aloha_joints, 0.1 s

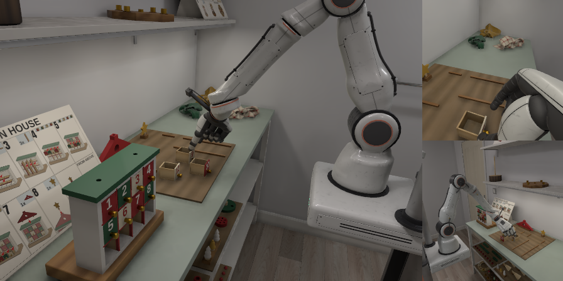R joints -4 18 125 -87 49 154, 614 -110 952, 46 -2 -89, -5 -100 0, 33, tips 22 29 177, 21 104 178, 9 62 105, -14 57 94, -30 55 85. Torso joints 568. Base. Camera 232 948 1427, 27 -88 -38, -94 -32 7
[-0.068, 0.320, 2.187, -1.520, 0.847, 2.693, 0.24, 0.022, 0.029, 0.177, 0.021, 0.104, 0.178, 0.009, 0.062, 0.105, -0.014, 0.057, 0.094, -0.030, 0.055, 0.085, 0.568, 0.000, 0.000, 0.000]

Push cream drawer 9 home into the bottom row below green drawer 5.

[-0.069, 0.333, 2.185, -1.530, 0.845, 2.710, 0.24, 0.022, 0.029, 0.177, 0.021, 0.105, 0.178, 0.009, 0.062, 0.106, -0.014, 0.057, 0.093, -0.030, 0.055, 0.085, 0.568, 0.000, 0.000, 0.000]
